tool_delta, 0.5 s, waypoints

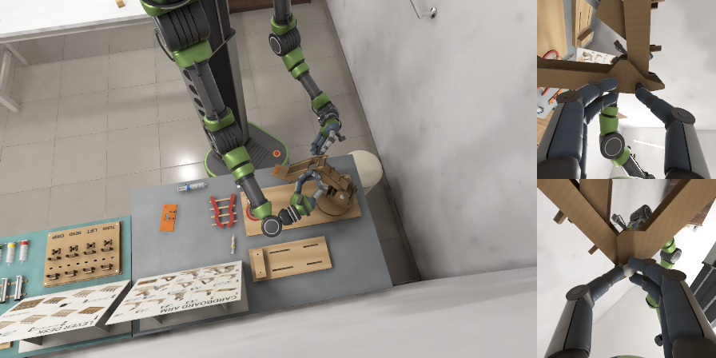R 150 1027 416, 40 1 92, -88 27 39, 5, tips 0 -11 145, 12 11 146, -12 10 146. L 181 1046 522, -40 0 -92, 45 -87 -19, 24, tips 0 21 145, 12 -21 146, -12 -20 146. Base. Camera 2096, -1 93 37, 100 1 0

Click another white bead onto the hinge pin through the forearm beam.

R500500504500500500495t500507498i500491496m500492497 L500500500500500500501t500500500i500500500m500500500 B500500500
